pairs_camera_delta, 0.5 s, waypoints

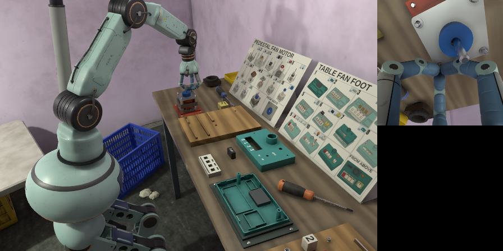R 14 -175 1389, 10 86 50, -79 -24 57, 4, tips 0 -10 131, 9 5 133, -10 5 133. Base. Camera 633, -9 -86 -50

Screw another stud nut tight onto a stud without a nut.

position x=+0 y=+3 z=+2 grip=-4 thumb thumb_x=+0 thumb_y=+4 thumb_z=-3 index index_x=-3 index_y=-3 index_z=-3 middle middle_x=+5 middle_y=-3 middle_z=-3 | base forward=+0 left=+0 turn_left=+0.0
